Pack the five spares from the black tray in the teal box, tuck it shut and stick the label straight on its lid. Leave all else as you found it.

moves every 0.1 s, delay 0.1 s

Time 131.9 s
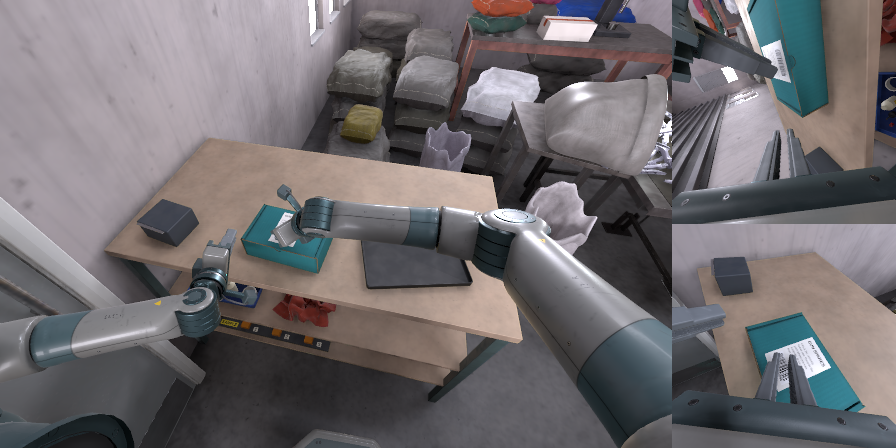C549 R460661384455574549573500568016e569596322 L430651373493532595476591468012e358611279

hold
hold
R506494492500500501540 L495496500500500500540
R513489484500500501540 L488492502500500500540
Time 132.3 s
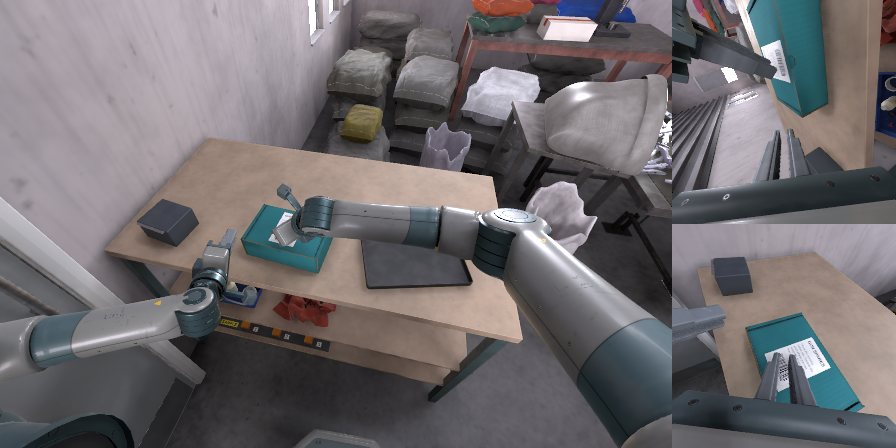C549 R460660384455575549574500568016e569596322 L430651373493532595476591468012e358611279

R522481472500500500540e529494498 L476486505500500500540
R529474462500500500538e537491497 L467481507500500500539
R534469457e542490495 L465480507
R536468454e543490493 L468481506
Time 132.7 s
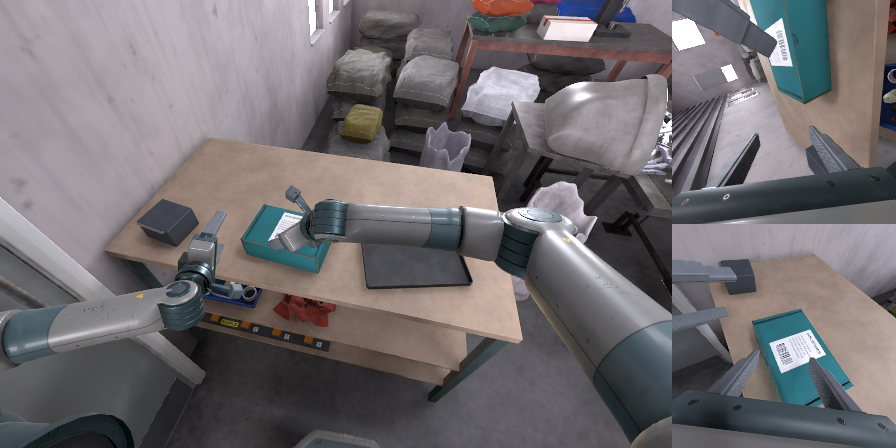C549 R469653373455574549574500568090e582594321 L420646376493532595476591467090e351601277

R533470458e538490493 L477486504
R529474464e532490494 L485490503
R521481473e522492496 L492495501
R515487481
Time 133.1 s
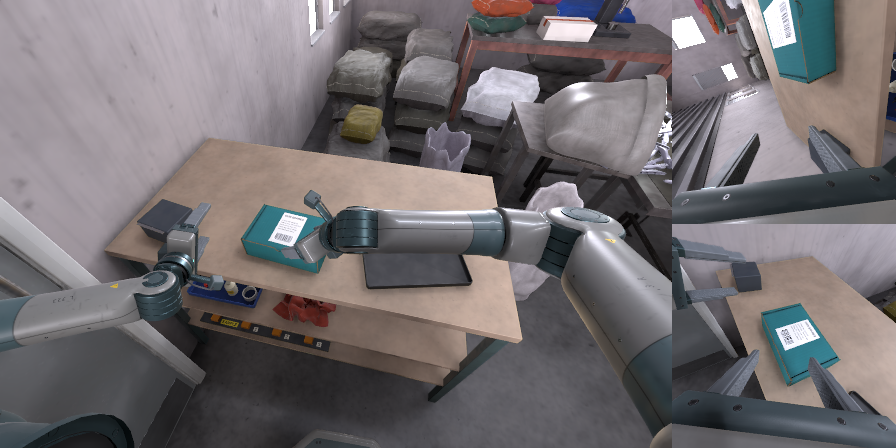C549 R478644361455574549574500568090e593591319 L413642377493532595476591467090e347594275

R508493489
hold
hold
L501498499
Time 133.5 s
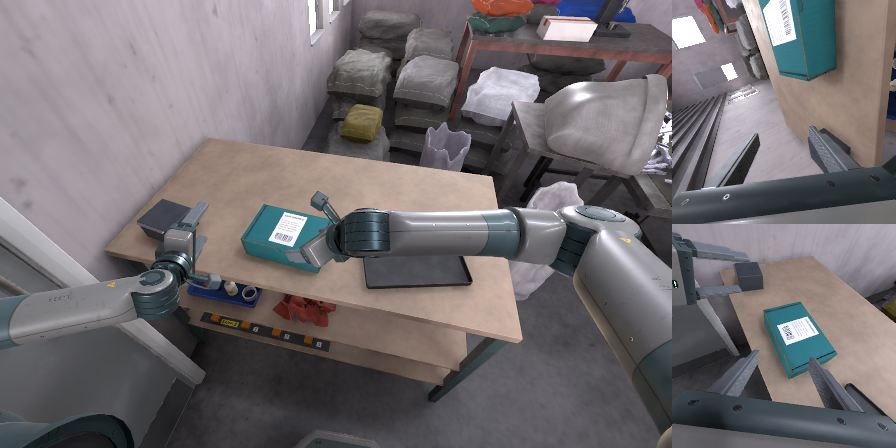C549 R480642358455574549574500568090e596590318 L412642377493532595476591467090e347594275

hold
hold
hold
hold
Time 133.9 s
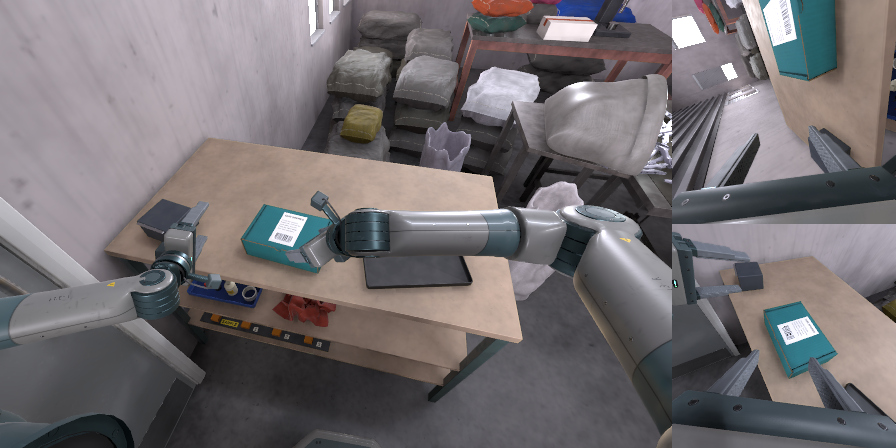C549 R480642358455574549574500568090e596590318 L412642377493532595476591467090e347594275

hold
hold
hold
hold
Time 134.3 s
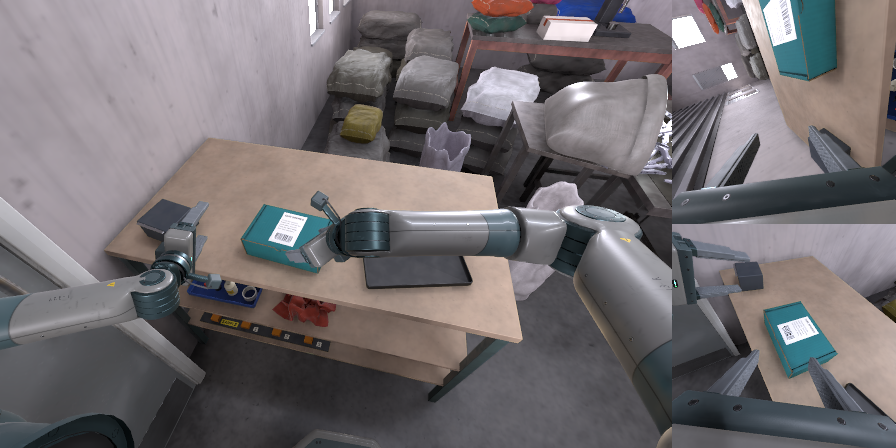C549 R480642358455574549574500568090e596590318 L413642377493532595476591467090e347594275

done
